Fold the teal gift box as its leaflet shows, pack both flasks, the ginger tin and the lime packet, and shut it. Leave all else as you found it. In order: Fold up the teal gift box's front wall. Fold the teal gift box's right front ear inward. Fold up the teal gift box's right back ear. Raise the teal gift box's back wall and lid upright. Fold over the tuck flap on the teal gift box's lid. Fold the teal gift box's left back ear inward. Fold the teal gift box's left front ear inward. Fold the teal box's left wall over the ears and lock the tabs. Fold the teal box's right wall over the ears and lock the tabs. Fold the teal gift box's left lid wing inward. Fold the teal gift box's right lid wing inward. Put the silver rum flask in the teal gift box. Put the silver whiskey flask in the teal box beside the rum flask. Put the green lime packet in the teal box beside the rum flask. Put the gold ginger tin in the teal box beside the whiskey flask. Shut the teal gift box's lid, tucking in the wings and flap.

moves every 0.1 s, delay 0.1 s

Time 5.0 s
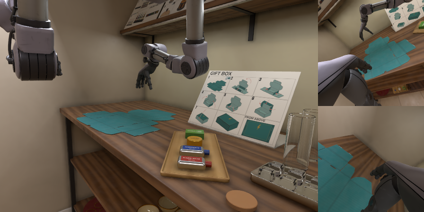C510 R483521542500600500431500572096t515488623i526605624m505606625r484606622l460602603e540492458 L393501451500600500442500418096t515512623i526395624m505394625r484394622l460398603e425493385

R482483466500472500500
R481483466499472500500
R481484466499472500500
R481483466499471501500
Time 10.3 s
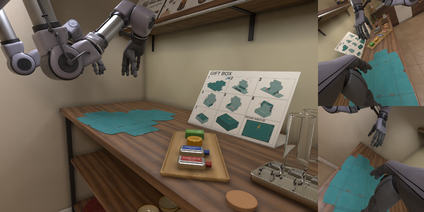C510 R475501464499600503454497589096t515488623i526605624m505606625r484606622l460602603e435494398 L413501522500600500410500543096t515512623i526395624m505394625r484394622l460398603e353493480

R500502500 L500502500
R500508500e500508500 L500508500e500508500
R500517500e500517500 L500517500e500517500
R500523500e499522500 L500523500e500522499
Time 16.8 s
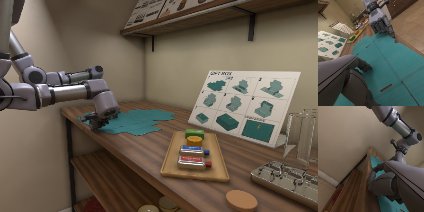C510 R438566464494594535450467580000t533578594i526608621m505540564r489537559l473536555e395512379 L432560522503600502426501567096t515512623i526395625m505389624r484394622l460398603e366508477

R511488510512506488500 Lm500519505
R511488511513506487500 Li500499500m500520505
R511488512514507485500i500502500 Lm500520505
R512488513513508484500i500502500 Lm500520505
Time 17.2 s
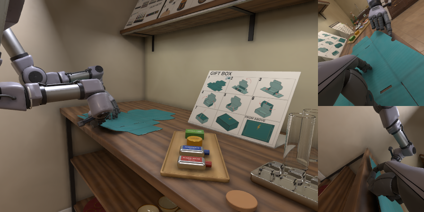C510 R441561465510585552444462573000t533578594i526609621m505540564r489537559l473536555e392511374 L432560521504600502426501567096t515513623i526395625m505391625r484394622l460398603e366508476

R508490511510506486500i500500501 Lt500499500m500520505
R505490504508504489500i500499500
R508491505 Lm500522505
R511493507498500502500
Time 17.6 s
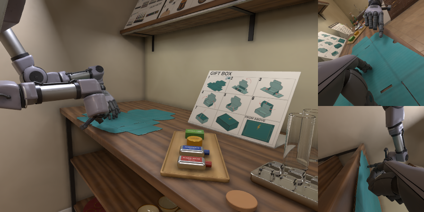C510 R447555471530571564440462570000t533578594i527611621m505540564r489537559l473536555e389510374 L432560522503600502427501568096t516512623i526396625m505391625r484394622l460398603e366508476

R518494505489497508500 Lm500522505
R527495502482495512500 Lm500523504
R530497499479495513500
R530500498479495514500 Lm500524504
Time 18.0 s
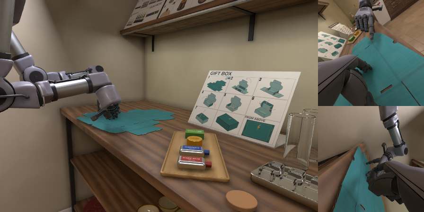C510 R455553474521581555441466573000t533578594i526610621m505540564r489537559l473536555e400513380 L432560522503600502427501568096t516512623i526396625m505391625r484394622l460398603e366508476

R529504499479494514500
R526505499481495512500
R514503498488497507500 Lm500523504
R502502497
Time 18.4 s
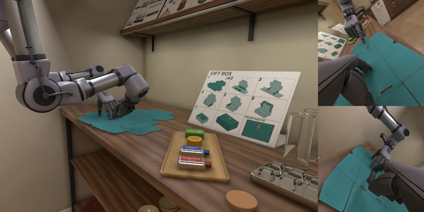C510 R469554474500596530440477577000t533578594i526610621m505540564r489537559l473536555e424514391 L433560521503600502427501568096t516512623i526396625m505392625r484394622l460398603e366508476

Lm500523504
Lm500524504
hold
hold
R496502496
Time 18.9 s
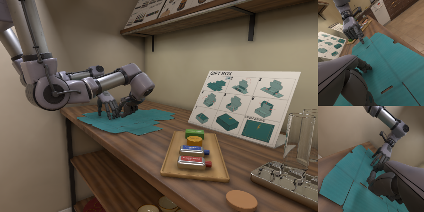C510 R470554474498597526440478577000t533578594i526610621m505540564r489537559l473536555e426514392 L433560521503600502427501568096t516512623i526396625m505393625r484394622l460398603e366508476

R494503495
R494503495
Lm500525504
hold
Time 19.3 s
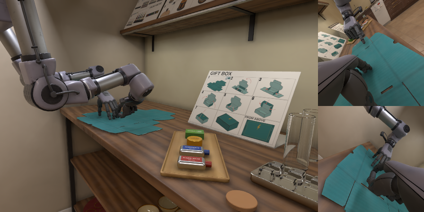C510 R469554473498597526440478577000t533578594i526610621m505540564r489537559l473536555e425514392 L433560521503600502427501568096t516512623i526396625m505393625r484394622l460398603e366508476

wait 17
Lm500525505
hold
hold
R497502496
R491501491499501502500
R479499477498502504500 Lm500525503
R468498464497504507500
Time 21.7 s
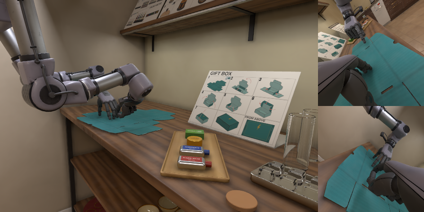C510 R467554471497597525441478578000t533578594i526610621m505540564r489537559l473536555e425514391 L433559521504600502427502568096t516512623i526396625m505393626r484394622l460398603e366508476

R464497460496504508500
R462500466496504508500
R459509478496504508500
R459519493497504508500
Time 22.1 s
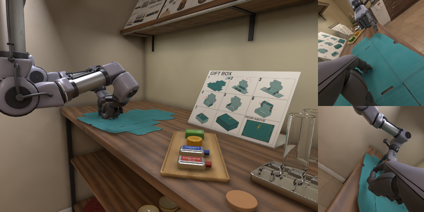C510 R452553457488597521449476582000t533578594i526610621m505540564r489537559l473536555e413514377 L433559521504600502427502568096t516512623i526396625m505394625r484394622l460398603e366508476

R460526507496505508500
R467528512496504506500 Lm500523503
R480524507498502503500
R492517500
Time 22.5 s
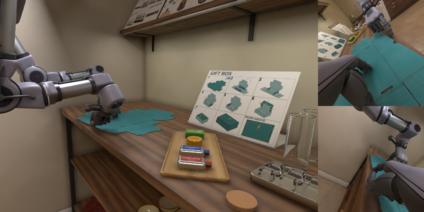C510 R438563460480596518456475586000t533578594i526610621m505540564r489537559l473536555e399513382 L433560521503600502427501568096t516512623i526396625m505393625r484394622l460398603e366508476

hold
R497503497
Ri500499501
hold
Ri500498501
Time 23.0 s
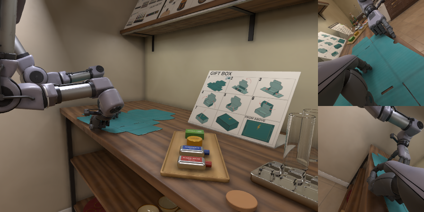C510 R438566460480596518456475586000t533578594i527612621m505540564r489537559l473536555e399513383 L433560521503600502427501568096t516512623i526396625m505394625r484394622l460398603e366508476

Lm500523504
Ri500497501
R498502498
R504502503
R508502508500500499500
R507502507503500496500
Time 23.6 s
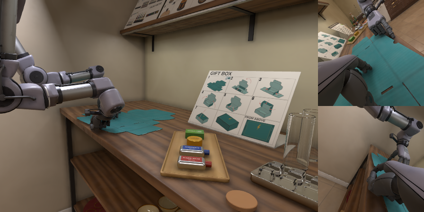C510 R439566461480596518456475586000t533578594i527611621m505540564r489537559l473536555e400513383 L433560521503600502427501568096t516512623i526396625m505393625r484394622l460398603e366508476

R505501505506501492500i500497501
R504501504505503494500
R504501504
hold
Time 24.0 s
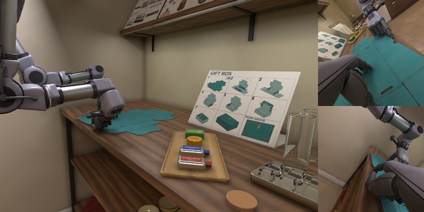C510 R440566463485596524452471583000t533578594i526610621m505540564r489537559l473536555e400513382 L433560521504600502426501568096t516512623i526396625m505393625r484394622l460398603e366508476

Lm500524504
Ri500497502
hold
hold
